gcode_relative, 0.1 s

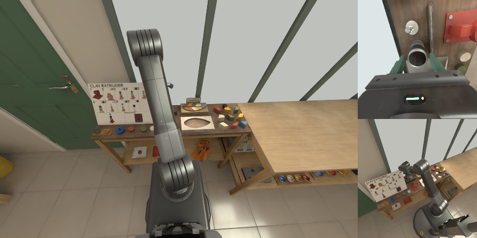R 624 103 107, 0 0 -100, -100 2 0, 65. Base. Camera -90 -3 717, 65 -3 -76, -4 -100 0

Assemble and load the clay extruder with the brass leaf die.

G91 G1 X0.0 Y-0.2 Z-4.1
